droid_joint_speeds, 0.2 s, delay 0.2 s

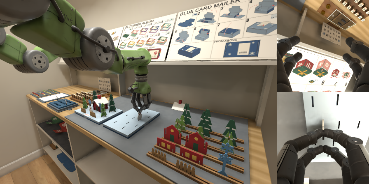R joints -13 13 37 41 148 109 68, 568 -70 83, 1 5 -100, -2 100 5, 0, tips 19 -5 145, 18 7 145, -18 5 145, -18 -4 145. L joints 23 12 29 95 40 -119 -39, 609 423 345, 59 25 -77, -52 84 -12, 85, tips 18 50 147, 18 -51 146, -18 -51 146, -18 51 146. Torso joints 825. Base. Camera 85 -446 348, 75 61 -27, 62 -78 -5

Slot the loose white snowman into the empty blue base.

[0.00, 0.01, -0.02, -0.01, 0.01, -0.02, 0.02, 1.00, 0.000, -0.110, 0.075, 0.000, 0.151, 0.121, 0.000, 0.150, 0.122, 0.000, -0.150, 0.122, 0.00, 0.00, 0.00, 0.00, 0.00, 0.00, 0.00, 0.33, 0.000, 0.000, 0.000, 0.000, 0.000, 0.000, 0.000, 0.000, 0.000, 0.000, 0.000, 0.000, 0.000, 0.000, 0.000, 0.00]
